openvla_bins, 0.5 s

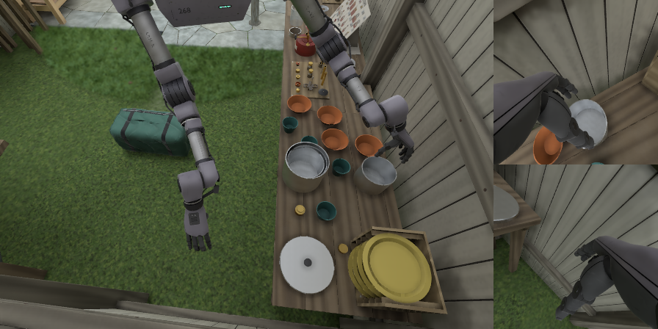R -152 247 887, 1 52 86, 14 85 -51, 96, tips 15 -12 123, 26 105 124, 5 106 125, -16 106 122, -40 102 103. L 568 -31 946, -14 65 74, -98 -18 -3, 89, tips 15 5 124, 25 -99 125, 5 -99 125, -15 -99 122, -38 -96 106. Base. Camera 1867, -2 -51 -86

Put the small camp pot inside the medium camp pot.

128 128 128 128 128 128 255 128 128 128 128 128 128 128 128 128 128 128 128 128 128 128 137 128 126 128 126 125 236 128 128 128 128 128 128 128 128 128 128 128 128 128 128 128 128 128 128
